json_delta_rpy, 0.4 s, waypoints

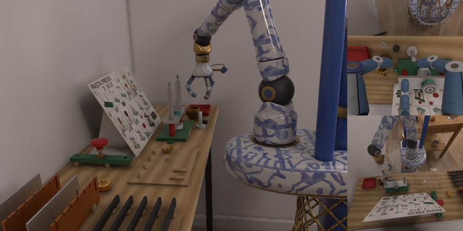R 322 -288 934, 2 -1 -100, 53 85 0, 53, tips 0 -35 135, 30 18 136, -30 17 135. Base. Camera 207 1108 1273, 17 -94 -29, -99 -16 -5

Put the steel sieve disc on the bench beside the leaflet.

{"arm": {"position": {"x": 109.8, "y": 75.3, "z": -6.2}, "rotation": {"roll": 0.4, "pitch": 0.4, "yaw": 0.1}, "grip": 0.37, "thumb": {"thumb_x": 0.0, "thumb_y": 1.1, "thumb_z": 0.1}, "index": {"index_x": -0.3, "index_y": 0.0, "index_z": 0.1}, "middle": {"middle_x": 0.0, "middle_y": -0.1, "middle_z": -0.1}}, "base": {"forward": -0.1, "left": 0.0, "turn_left": 0.0}}
